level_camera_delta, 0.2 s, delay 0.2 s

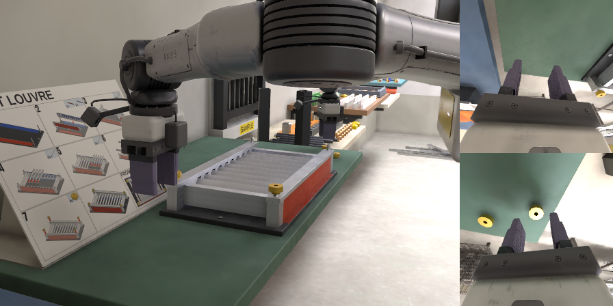R 327 308 1643, 0 100 0, -8 0 100, 45. L -109 214 732, 0 100 0, 40 0 92, 48. Base. Camera 365, 0 23 97, 100 -2 0

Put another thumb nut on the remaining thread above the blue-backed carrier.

R498514501500501500500 L500500500 B500500500
